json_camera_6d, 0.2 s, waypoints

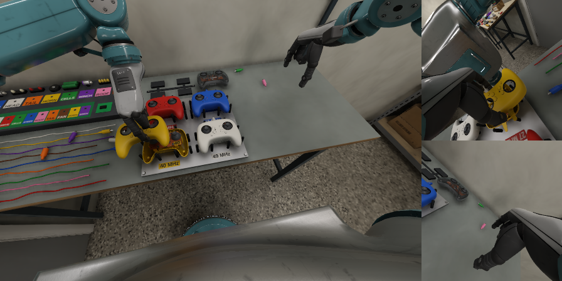R 248 -203 416, 0 51 86, -20 -85 50, 56, tips 15 -1 124, 15 95 126, 6 43 74. L -165 -37 355, 1 51 86, -27 -83 49, 41, tips 15 -9 124, 15 -84 126, 6 -45 62. Base. Camera 399, 0 -51 -86
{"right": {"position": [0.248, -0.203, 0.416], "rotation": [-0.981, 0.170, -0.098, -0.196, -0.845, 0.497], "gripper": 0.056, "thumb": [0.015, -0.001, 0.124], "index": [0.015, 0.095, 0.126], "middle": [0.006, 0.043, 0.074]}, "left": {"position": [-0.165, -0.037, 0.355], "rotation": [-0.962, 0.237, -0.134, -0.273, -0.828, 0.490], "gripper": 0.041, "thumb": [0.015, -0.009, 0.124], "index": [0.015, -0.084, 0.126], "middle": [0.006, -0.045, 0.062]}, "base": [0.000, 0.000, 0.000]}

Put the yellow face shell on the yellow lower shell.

{"right": {"position": [0.248, -0.203, 0.416], "rotation": [-0.981, 0.170, -0.098, -0.196, -0.845, 0.497], "gripper": 0.056, "thumb": [0.015, -0.001, 0.124], "index": [0.015, 0.095, 0.126], "middle": [0.006, 0.043, 0.074]}, "left": {"position": [-0.128, -0.035, 0.367], "rotation": [-0.985, 0.149, -0.083, -0.171, -0.848, 0.502], "gripper": 0.026, "thumb": [0.016, -0.028, 0.122], "index": [0.017, -0.064, 0.123], "middle": [0.006, -0.045, 0.062]}, "base": [0.000, 0.000, 0.000]}
